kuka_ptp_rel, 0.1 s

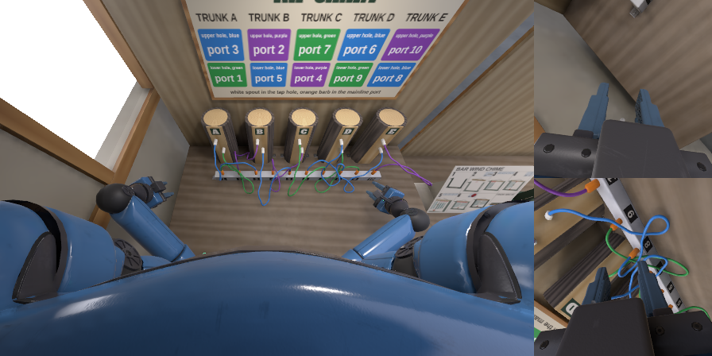R joints 57 -8 112 43 -77 53, 419 -462 1030, 77 4 -63, -60 36 -72, 36. L joints 42 -8 141 20 -108 -90, 371 381 1123, 49 1 -87, -74 -53 -42, 36. Torso joints 831. Base. Head 0 62. Camera 95 0 1738, 47 0 -88, 0 -100 0

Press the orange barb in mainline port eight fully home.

R: PTP_REL {A1 -1.42, A2 -0.03, A3 -1.24, A4 0.88, A5 2.13, A6 6.44}
